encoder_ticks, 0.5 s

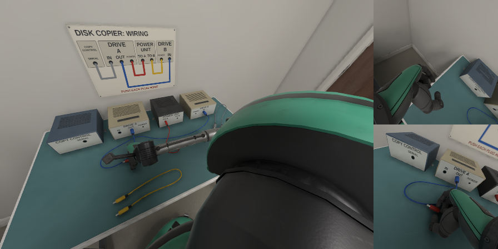R joints 31 55 -60 125 9 -72 99, 434 -142 -4, 13 28 -95, 91 -41 1, 10, tips 17 29 106, 18 65 107, 7 43 74, -10 41 66, -22 39 60. L joints 47 70 -41 118 67 -60 102, 520 203 182, 16 -75 -64, -74 -52 43, 15, tips 17 -25 106, 17 -68 108, 6 -43 74, -10 -40 66, -21 -39 59. Torso joints 259. Base. Head -50 40. Camera 101 -64 514, 42 -58 -70, -76 -65 8
2405,2668,1365,3475,2153,1233,3178,10,17,29,106,18,65,107,7,43,74,-10,41,66,-22,39,60,2583,2844,1582,3389,2814,1367,3207,15,17,-25,106,17,-68,108,6,-43,74,-10,-40,66,-21,-39,59,259,0,0,2048,1483,2507

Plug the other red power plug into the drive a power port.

2403,2667,1363,3472,2153,1234,3179,6,18,33,107,18,61,108,7,43,74,-10,41,65,-21,39,60,2583,2842,1582,3388,2814,1366,3207,15,17,-24,106,17,-68,108,6,-43,74,-10,-40,66,-21,-40,59,259,0,0,2048,1484,2507
